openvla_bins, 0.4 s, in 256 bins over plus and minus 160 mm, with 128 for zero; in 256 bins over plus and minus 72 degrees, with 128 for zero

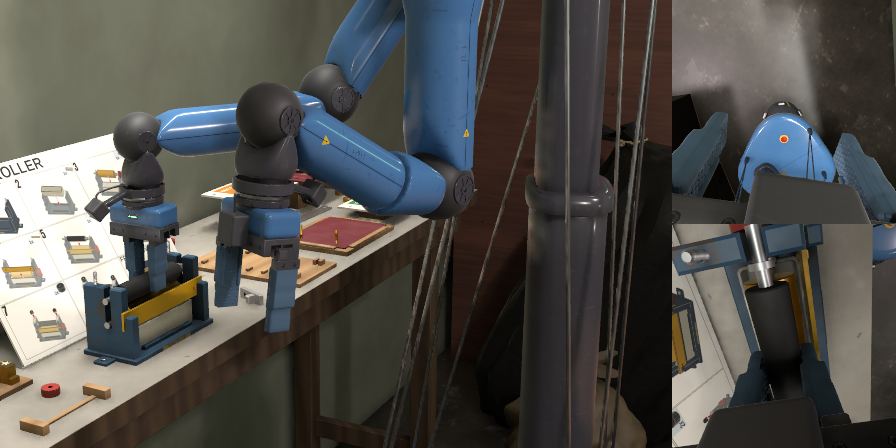R -290 87 1643, 1 96 27, 88 12 -46, 29. L -98 97 1234, -11 98 19, -62 -21 76, 94. Camera 624, 0 -96 -27

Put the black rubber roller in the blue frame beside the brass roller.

128 129 128 128 128 128 120 128 128 128 128 128 128 255
